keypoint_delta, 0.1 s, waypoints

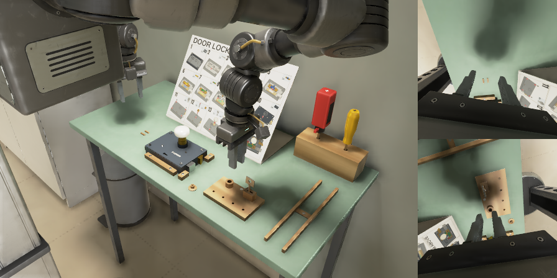R 68 554 696, 0 100 0, -68 0 -73, 21. L -262 546 1035, 0 100 0, 88 0 47, 51. Base. Camera 659, 0 57 82, 100 0 0

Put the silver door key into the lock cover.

R531504465499500501500500500 L499500499501500502500500503 B500500500
